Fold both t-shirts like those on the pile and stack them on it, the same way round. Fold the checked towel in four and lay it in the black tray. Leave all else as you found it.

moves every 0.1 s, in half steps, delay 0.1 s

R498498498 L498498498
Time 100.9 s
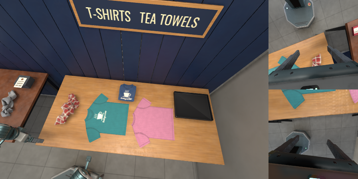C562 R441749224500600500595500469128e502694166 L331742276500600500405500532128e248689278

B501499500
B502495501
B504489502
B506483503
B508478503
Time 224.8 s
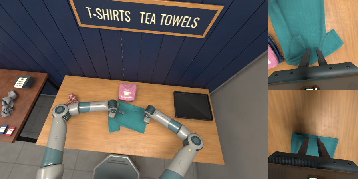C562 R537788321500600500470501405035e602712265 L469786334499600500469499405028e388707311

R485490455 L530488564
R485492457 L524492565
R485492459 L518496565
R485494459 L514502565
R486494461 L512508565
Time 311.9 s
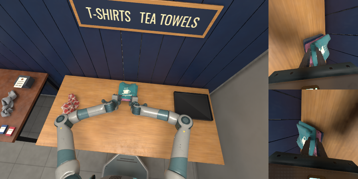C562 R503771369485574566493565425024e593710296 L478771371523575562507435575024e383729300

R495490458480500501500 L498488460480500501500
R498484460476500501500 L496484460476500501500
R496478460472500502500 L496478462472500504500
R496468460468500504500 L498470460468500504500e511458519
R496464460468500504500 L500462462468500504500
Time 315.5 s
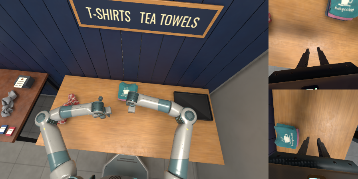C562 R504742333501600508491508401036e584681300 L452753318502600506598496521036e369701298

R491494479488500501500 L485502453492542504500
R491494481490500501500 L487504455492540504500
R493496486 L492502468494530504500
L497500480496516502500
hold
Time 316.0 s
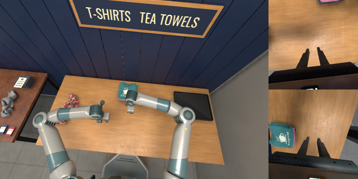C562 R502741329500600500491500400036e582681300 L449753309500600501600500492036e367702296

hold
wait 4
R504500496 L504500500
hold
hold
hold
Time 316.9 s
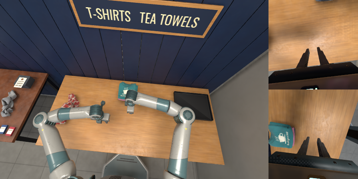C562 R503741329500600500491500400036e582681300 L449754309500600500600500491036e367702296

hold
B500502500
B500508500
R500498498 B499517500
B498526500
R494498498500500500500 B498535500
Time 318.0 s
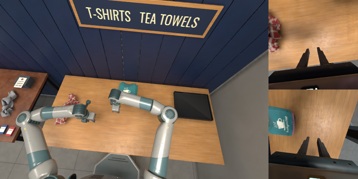C562 R474741330500600500491500400036e557682302 L420753310500600500600500491036e341702298

B496571500
B496573500
B496574501
B496574501
B496573501
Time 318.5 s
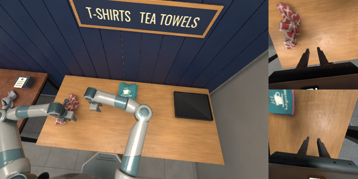C562 R436741332500600500491500400036e520682303 L383753312500600500600500491036e305702299

B496571500
B496567500
B497562500
L504498498 B497556500
R504498498 B497549500
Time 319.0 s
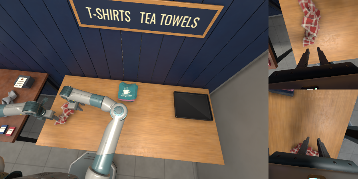C562 R399741334500600500491500400036e479682305 L345753314500600500600500491036e264702301

B497541501
B498533501
B499524500
B500515500
hold
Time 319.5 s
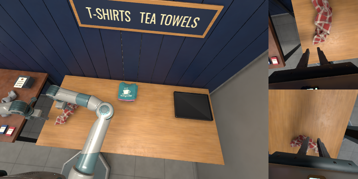C562 R383741334500600500491500400036e465682306 L330754314500600500600500491036e249702302

hold
hold
hold
hold
hold
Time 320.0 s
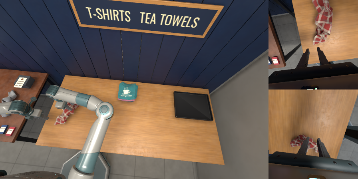C562 R383741335500600500491500400036e463682306 L330753314500600500600500491036e248702302

hold
hold
R502498496502500500497 L502500498
R495502484510496501500 L490512497
R486504473520490503500 L478528497
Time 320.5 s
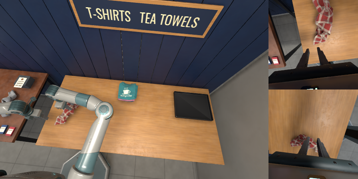C562 R383741335500600500491500400033e463682306 L330754314500600500600500491036e247702302

R480510467528486504500 L470538498
R476512467532484506496 L470542498
R476518473532484506500 L472542498
R477522479532486506500 L474540498500502500497
R475526485532486506500 L476540499500502500497
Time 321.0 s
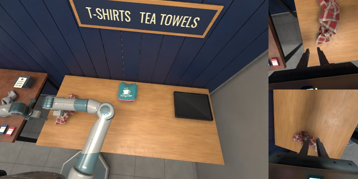C562 R378744329496597522501522403029e466682306 L323762314500600500600500491034e241707296

R473526488532486506496 L478538499
R471528492532484506500 L482538499
R470530494532484506500 L486536497
R470532498532484506500 L490534499
R468534500532484506500 L494534498
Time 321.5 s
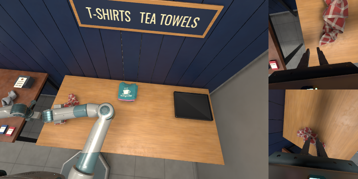C562 R373750328489591541509542410025e465685306 L320770314500600500600500490033e238710293

R468536504530486504500 L498534498
R466540508528488502496 L500532498
R465544518528488500500 L500532498
R464550528528490500500 L502528498
R462556538530488498500 L502528498
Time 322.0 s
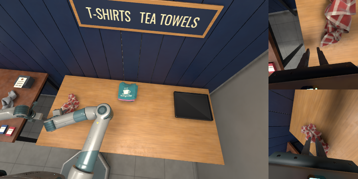C562 R365759331483579559517561423021e459695308 L319777314500600500600500490033e237714291

R465556542528490498500e466550506 L502526498
R474540530520492499500
R485522515 L502508498
hold
hold
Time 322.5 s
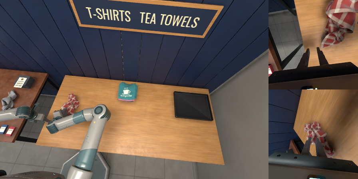C562 R360767337480571567520570432021e454702309 L319781315500600500600500490033e237716290

hold
hold
R500508508
R497518518
R495526524
R493526524
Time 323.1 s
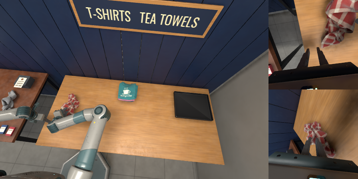C562 R359769339480571567520570432021e454704309 L319781314500600500600500490033e238716290

R495522520
R497518516
R499512512
R498508508
hold
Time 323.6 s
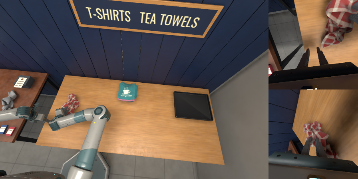C562 R358773343480571567520570432021e453706309 L319781314500600500600500490033e238716290

hold
hold
R502498498500500502496
hold
hold
hold
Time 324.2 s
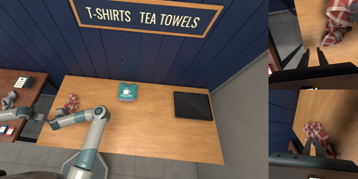C562 R358774343480571567520570432017e453707309 L319781314500600500600500490033e238716290

R500498498502500500496
hold
R502498498500500500487
R502498498500500500500
hold
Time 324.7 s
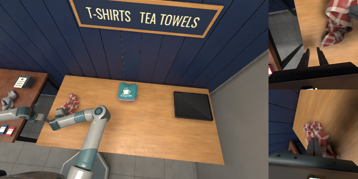C562 R358774343480571568520571432002e453707309 L319781314500600500600500490033e238716290

hold
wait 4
R504494500490506499500
R506492500482510497500
R506488502474514498500 L502500498
R508488500470516498500 L504500498
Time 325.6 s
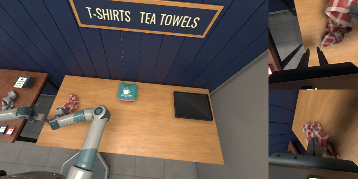C562 R358773343482573565519568429002e453706309 L319781314500600500600500490033e238716290

R508488502470516498500 L506502498
R508486502470516498500 L508500498
R508488502470516498500 L508502498
R506488502470516498500 L510502497
R508488500470516498500 L516504495
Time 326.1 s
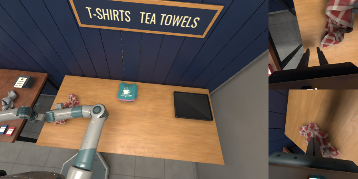C562 R359771344490586550511551415002e450701310 L320782314500600500600500490033e238716291

R508486500470516498500 L520504495
R508486500470516498500 L526506494
R506486502470516498500 L532506496
R506488502470516498500 L536508496e530510524
R506488502470516498500 L538508496e534510526
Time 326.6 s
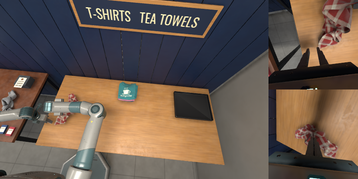C562 R361769345496595530501530404002e446698311 L324783314500600500600500490033e242719294

R508488502470518496500 L542510495e536508528
R508488500472516496500 L542510493e538512526
R506490500480512497500 L534508494
hold
hold
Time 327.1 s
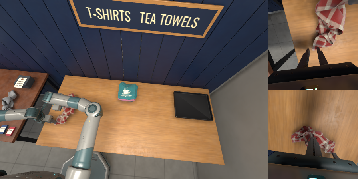C562 R362767345501599512492512401002e442698311 L331785313500600500600500490033e248720298

hold
hold
hold
L504510498
L506522498
L508530498
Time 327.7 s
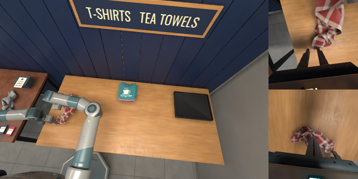C562 R362767345501599510491511401002e442698311 L332786313500600500600500490033e249721299

L508530500500500502503
L506526500
L506522500
L504516498
L502512498
